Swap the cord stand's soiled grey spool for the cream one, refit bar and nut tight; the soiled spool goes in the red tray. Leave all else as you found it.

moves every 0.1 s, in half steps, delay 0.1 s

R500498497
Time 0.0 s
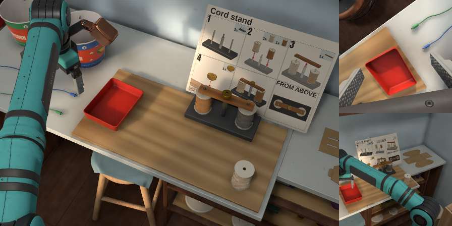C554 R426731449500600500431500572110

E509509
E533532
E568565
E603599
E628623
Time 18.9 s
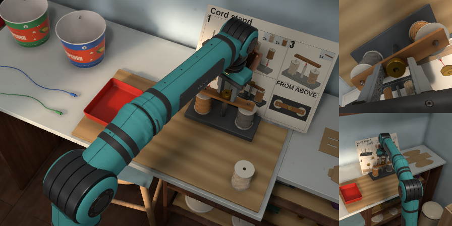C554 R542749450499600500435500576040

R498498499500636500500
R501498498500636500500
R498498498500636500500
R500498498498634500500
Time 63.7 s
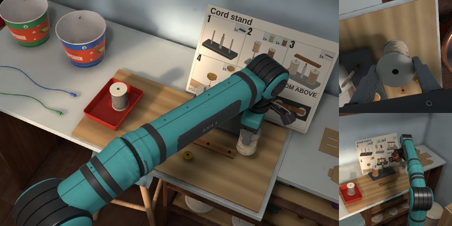C554 R553740411500600500456500410055

R517448625
R517460623
R514484600
R509502571
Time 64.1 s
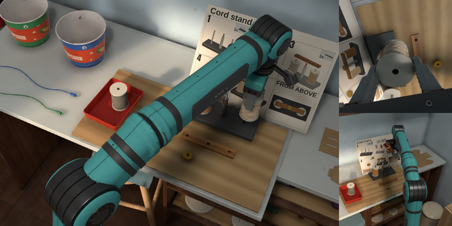C554 R557730436500600500457500410055

R503508534
R500504513
hold
hold
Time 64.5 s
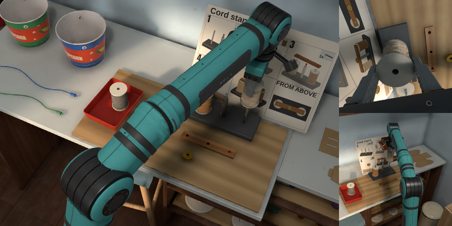C554 R558731442500600501457500410055

hold
hold
hold
R500496496
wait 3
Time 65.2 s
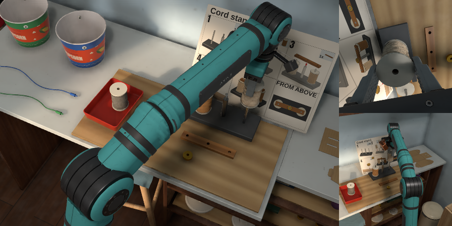C554 R558731442500600501457500410055

hold
R497502499
R497508499
R497514499
R497514499
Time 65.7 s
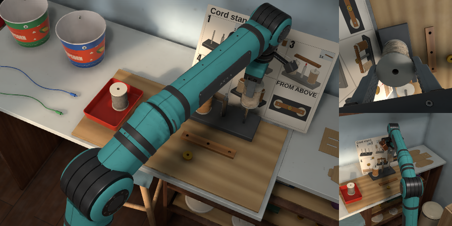C554 R558733442500600501457500410055

R499516498
R499514498500502500500
R499510498
hold
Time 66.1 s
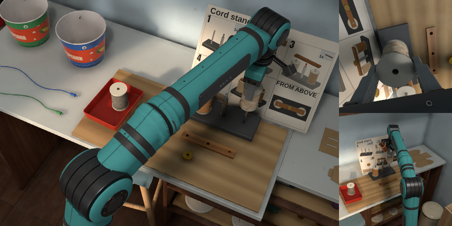C554 R558736442499600501456500410055

hold
hold
R499516498
R499538498
R499564498
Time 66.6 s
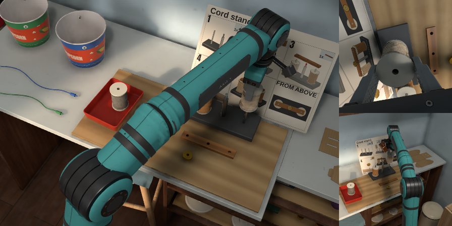C554 R558736442500600501456500410055

R499576498
R499582498
R499578498
R499560498
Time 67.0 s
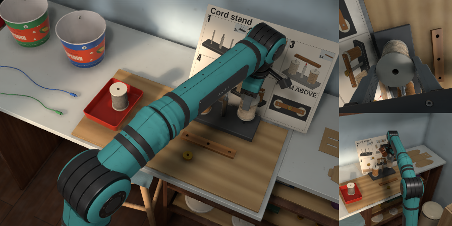C554 R558751442499600501456500410055

R499542498
R499524498
R499514498
hold
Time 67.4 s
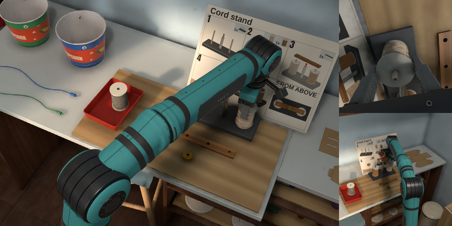C554 R558759442499600500456500410055

hold
R499500498500500500519
hold
hold
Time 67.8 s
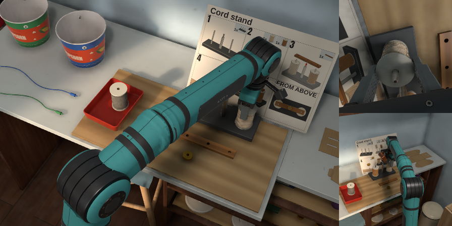C554 R558759442500600501456500410068

hold
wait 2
R499480498
R499460498
R499436498
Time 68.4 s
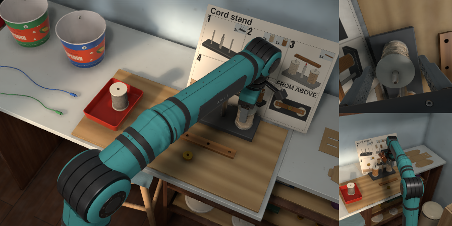C554 R558758442499600500456500410074

R496424495500500500478
R483428488
R464440477
R437464462
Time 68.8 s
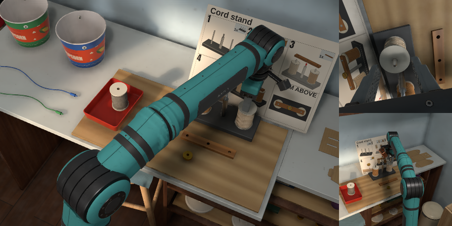C554 R557747442499600501456500410052

R415488448
R404516440
R405538442
R416562450
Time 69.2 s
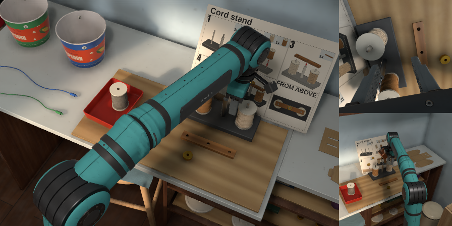C554 R544744434500600501456500410052

R428580457
R446594466
R461596475
R477584485500500500500
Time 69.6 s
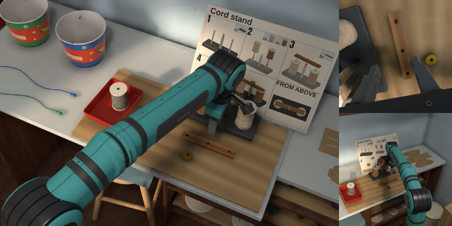C554 R531760426500600500456500410052

R488562493
R496534497
hold
R499500498
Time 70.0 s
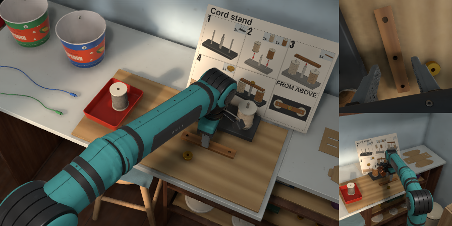C554 R529770425500600500456500410052

hold
hold
R499510498
R501524497
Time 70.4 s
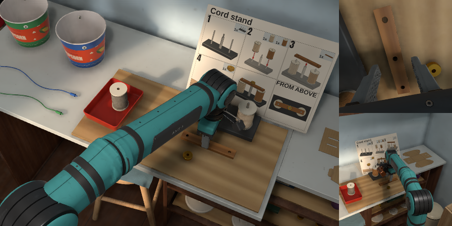C554 R528770424500600500456500410052

R501538497
R501544497
R499536498
R499526498
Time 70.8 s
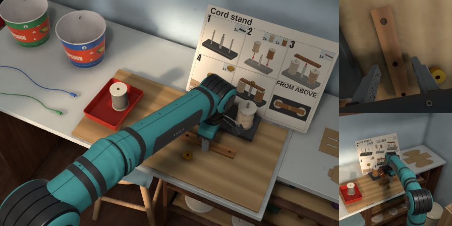C554 R529777424500600500456500410052

R497510499
hold
hold
R499498498499498498460
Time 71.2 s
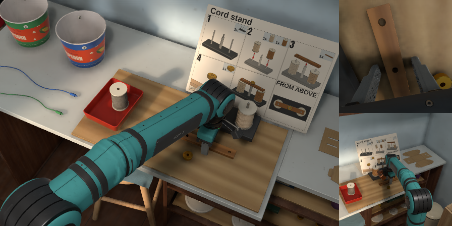C554 R529780424500600500456500410052

R499498498499498498460
R499498498500500500461
hold
hold
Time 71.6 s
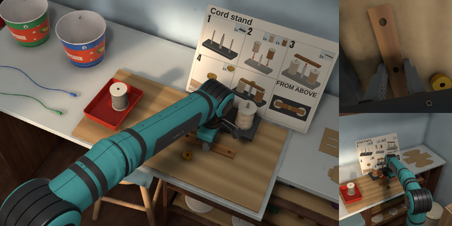C554 R529780424500600500457500410027

hold
R499486498
R500470500
R504434509
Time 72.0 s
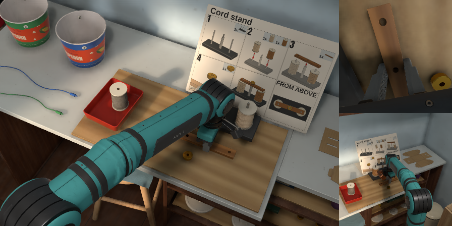C554 R529778424500600500456500410027

R510404520
R518382538
R528380553
R536384569
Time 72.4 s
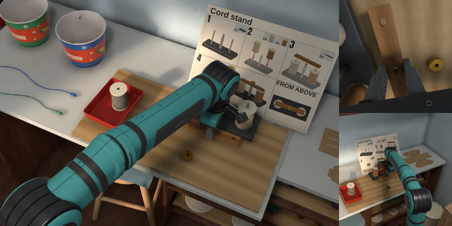C554 R531763428500600500456500410027

R543394579
R544412586
R545434583
R534474566
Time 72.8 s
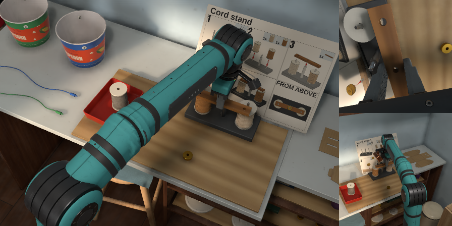C554 R538745442500600500456500410027

R523504542
R510516520
hold
hold
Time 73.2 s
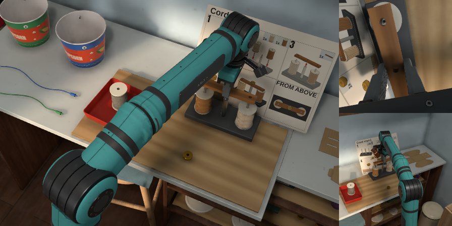C554 R542745450500600500456500410027

hold
R499504498
R499510498
R499514498
R499514498
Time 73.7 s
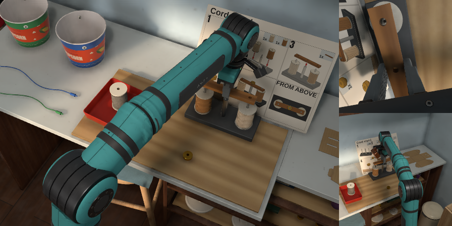C554 R542746450500600500456500410027

R499514498
R499516498
R499518498
R499520498
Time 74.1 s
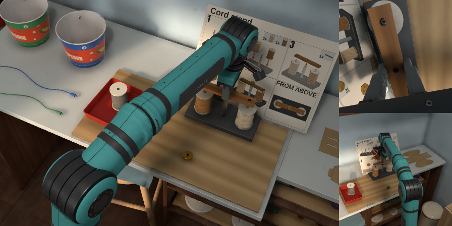C554 R542749450500600500456500410027

R499522498
R499520498
R499514498
hold
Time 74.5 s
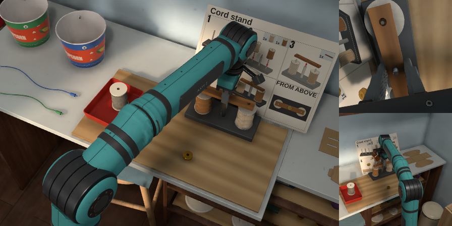C554 R542753450500600500456500410027

hold
R499502498500500500519
hold
hold
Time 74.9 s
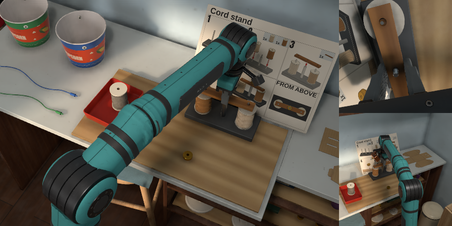C554 R542754450500600500456500410038

hold
hold
hold
R499468498
R496440495500498500506
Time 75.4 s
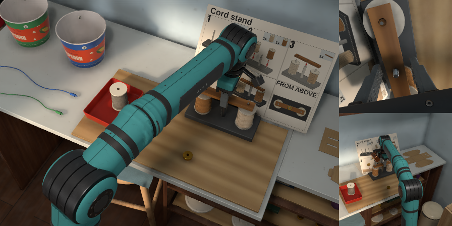C554 R542754450500600500456500410046

R486422485500492500500
R473430467500486500500
R451462439500478500500
R433494416500472500500
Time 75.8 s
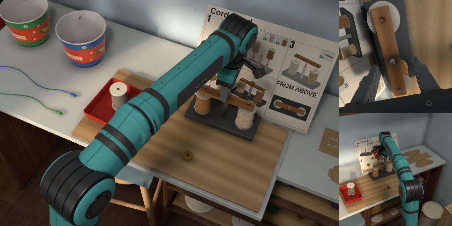C554 R540743447500600500461500408052

R420528403500466500500
R417548402500464500500
R421564406500462500500
R426572410498462500500
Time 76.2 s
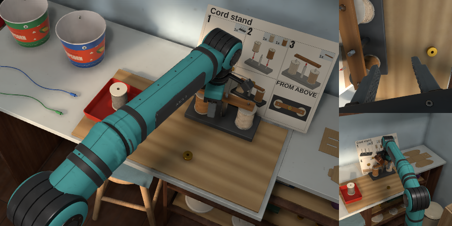C554 R528746433500600500478501402052

R431580418498464500500
R440586426498466500500
R455580446500472500500
R472564464500476500500
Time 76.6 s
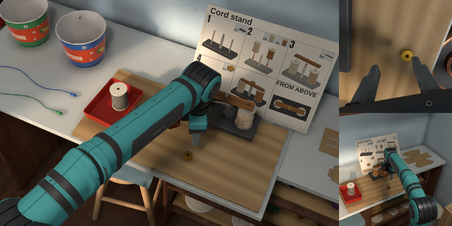C554 R515762417500600500503500400052

R487538483
hold
hold
hold
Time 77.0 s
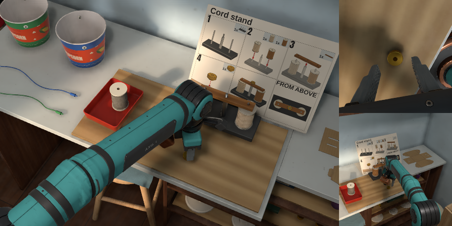C554 R512769414500600500511500401052

R498510500
R500524498
R500542498
R500548498
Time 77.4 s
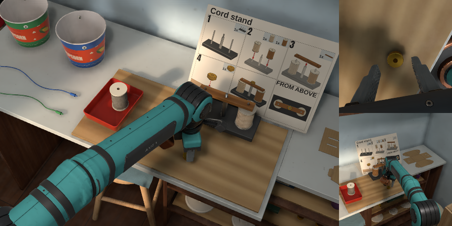C554 R513773414500600500511500401052

R498542500
R498528498
R498512498
hold
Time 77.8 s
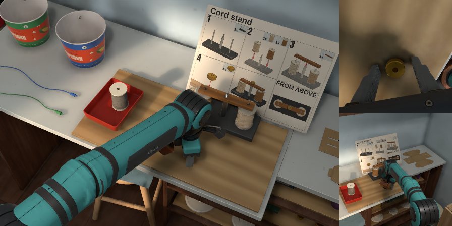C554 R513779414500600500510500401052

hold
R498498500500500500460
R498498500500500500460
R498498498500500500460
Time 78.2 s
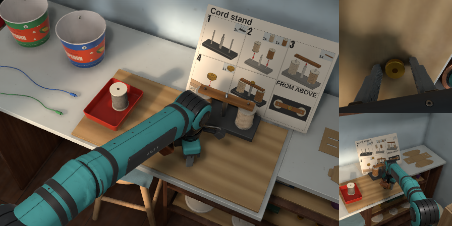C554 R512779414500600500510500401035

R500498498500500500471
hold
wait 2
R498486498
R500470500500498500500
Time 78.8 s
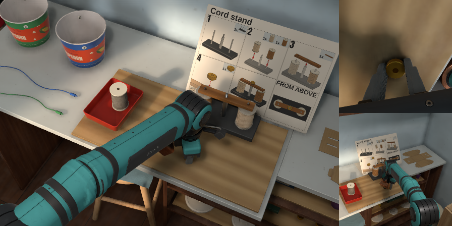C554 R513779414500600500510500401028

R505438509500492500500
R516412520500486500500
R530398538500478500500
R545398555500472500500
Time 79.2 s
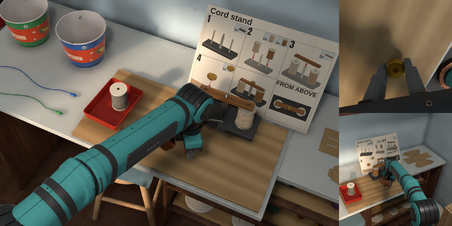C554 R514769416500600500516500401028

R558410571500468500500
R566422580500464500500
R571434586500464500500
R575442591500462500500
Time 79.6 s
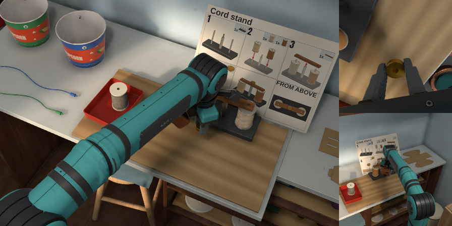C554 R524753428500600500535500406028

R577450593500464500500
R574460592501466498500
R561476576501472498500
R546490556503478499500
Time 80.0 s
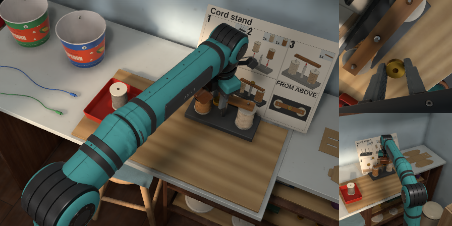C554 R536746442500600499552500415028

R526498529
R512498511500494500500
R502496501500498500500
hold
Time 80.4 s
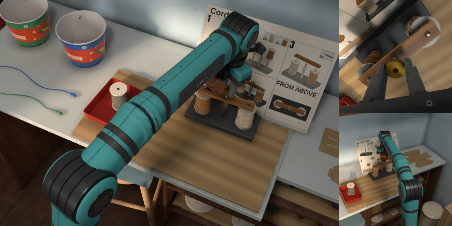C554 R542744450500600500560500420028

hold
R498504499
R498510499
R498514499
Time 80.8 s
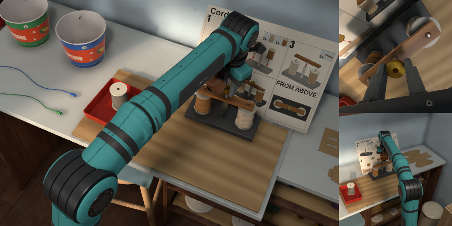C554 R542745450500600500560500420028

R498516499
R498518499
R498520499
hold
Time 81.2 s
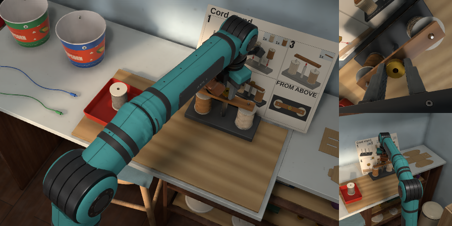C554 R542749450500600500560500420028

R500506497
hold
hold
R498502499500544500500
R498502499500588500500
